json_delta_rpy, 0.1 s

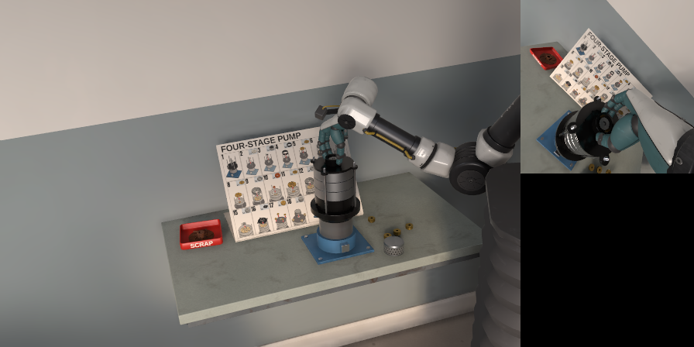R 509 -374 283, 0 0 -100, 69 -72 0, 35, tips 15 21 124, 25 71 125, 7 71 125, -10 43 56, -22 42 51. Base. Camera 247 947 880, 31 -85 -43, -95 -30 -9

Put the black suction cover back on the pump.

{"arm": {"position": {"x": -0.9, "y": -0.2, "z": -1.7}, "grip": 0.21, "thumb": {"thumb_x": -2.9, "thumb_y": -16.9, "thumb_z": 7.0}, "index": {"index_x": 1.3, "index_y": 8.5, "index_z": 2.5}, "middle": {"middle_x": 0.2, "middle_y": 8.9, "middle_z": 3.9}}}
